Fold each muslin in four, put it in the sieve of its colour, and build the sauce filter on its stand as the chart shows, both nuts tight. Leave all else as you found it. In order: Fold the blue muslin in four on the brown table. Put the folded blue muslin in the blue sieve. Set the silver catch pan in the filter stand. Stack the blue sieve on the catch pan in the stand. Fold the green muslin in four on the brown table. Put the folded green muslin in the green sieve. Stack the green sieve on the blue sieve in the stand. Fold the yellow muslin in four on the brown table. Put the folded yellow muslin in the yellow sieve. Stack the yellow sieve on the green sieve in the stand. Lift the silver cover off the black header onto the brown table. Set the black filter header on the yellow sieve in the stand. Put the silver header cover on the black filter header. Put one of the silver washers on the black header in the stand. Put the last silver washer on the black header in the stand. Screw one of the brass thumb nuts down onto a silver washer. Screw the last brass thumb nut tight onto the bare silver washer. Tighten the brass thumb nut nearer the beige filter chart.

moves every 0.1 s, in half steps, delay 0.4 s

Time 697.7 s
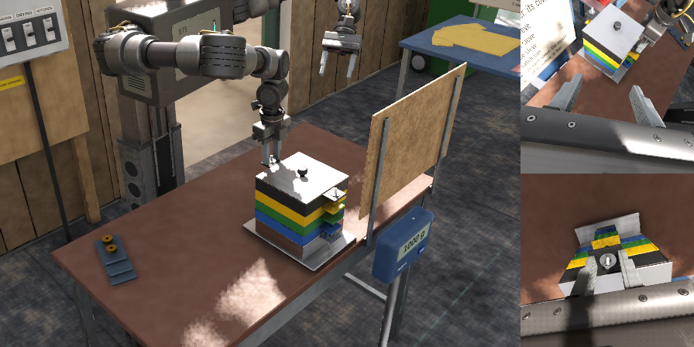C534 R507711581500600500570500571033e478615536 L555665626478571433405500531071e563619735

R491476484498502501500
R491486487
R495494493500502500500
R499498498
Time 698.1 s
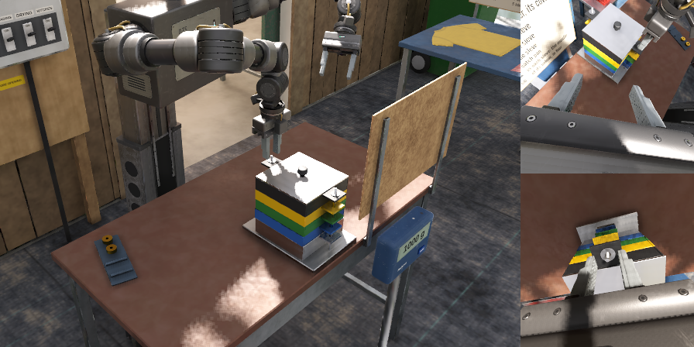C534 R507706581500600500570500571033e476611535 L555665626478571433405500531071e563619735

hold
hold
R492500481e488492489
R483500458
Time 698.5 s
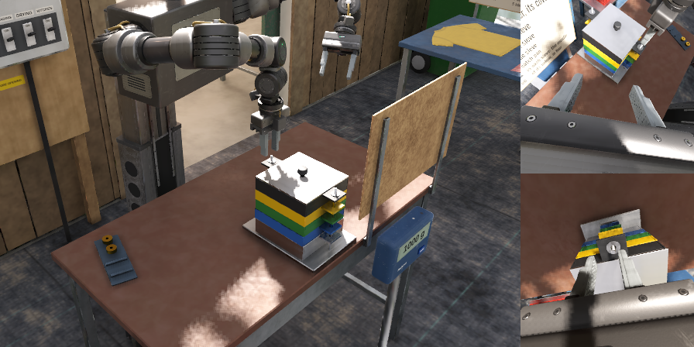C534 R506703579500600500571500571033e474608534 L555665626478571433405500531071e563619735

R470500428
R459500412500500500503
R450500406
R448500410
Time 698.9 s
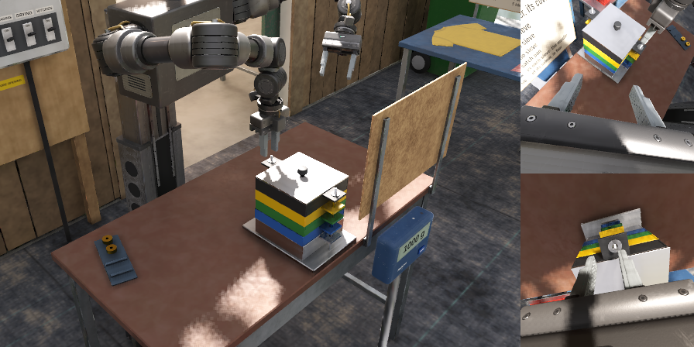C534 R505703577500600500571500571033e473608533 L555665627478571433405500531071e563619735

R445500416e421498442
R441500422e422498450
R437502427e418500452
R431506431e415506454
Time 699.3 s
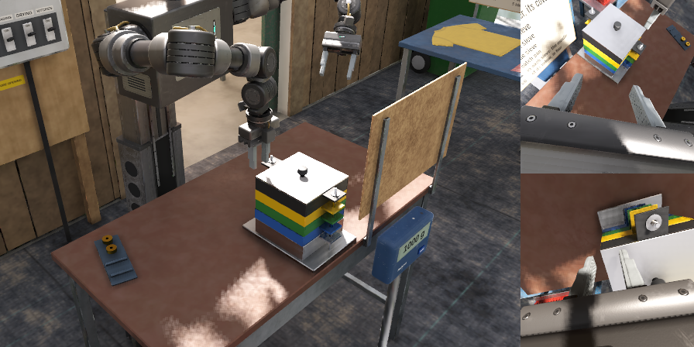C534 R497703560500600500571500570036e462607521 L555665626478571433405500531071e563619735

R426512435501500502503e412512456
R418520437e407518460
R414528442
R412534449
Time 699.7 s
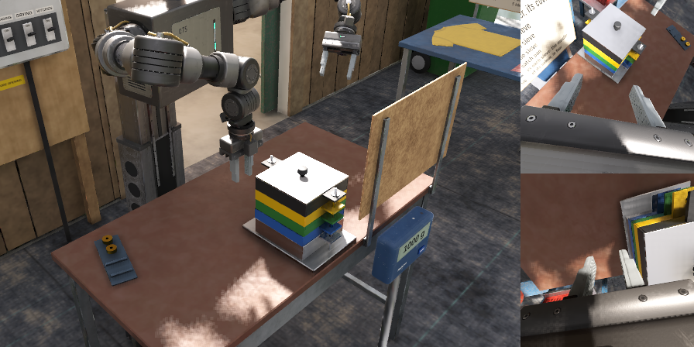C534 R485703545500600500571500570036e446607510 L555665627478571433405500531071e563619735

R409538453
R408542459
R409544463
R411546469500500500503
